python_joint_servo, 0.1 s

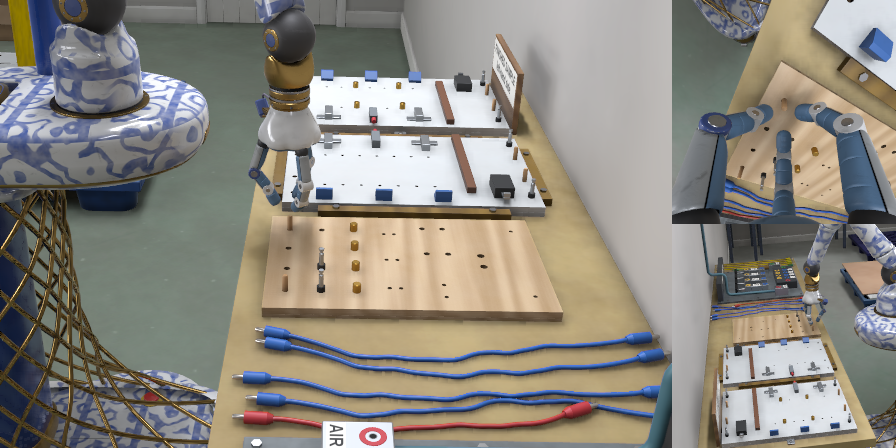R joints 15 30 -15 127 18 25 -44, 378 -169 73, 0 0 -100, 100 0 0, 28, tips 0 -22 146, 19 11 147, -19 11 147. Torso joints 587. Base. Camera 427 -1410 681, 2 88 -47, 100 -1 2
arm.servo_j([0.254, 0.518, -0.269, 2.216, 0.318, 0.440, -0.775])
arm.gripper.move(0.028)
arm.move_thumb(0.000, -0.022, 0.146)
arm.move_index(0.019, 0.011, 0.147)
arm.move_middle(-0.019, 0.011, 0.147)
torso.move(0.587)
base.move(0.000, 0.000, 0.000)

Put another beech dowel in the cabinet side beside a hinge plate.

arm.servo_j([0.275, 0.573, -0.243, 2.203, 0.337, 0.411, -0.789])
arm.gripper.move(0.019)
arm.move_thumb(0.000, -0.019, 0.146)
arm.move_index(0.014, 0.009, 0.147)
arm.move_middle(-0.014, 0.009, 0.147)
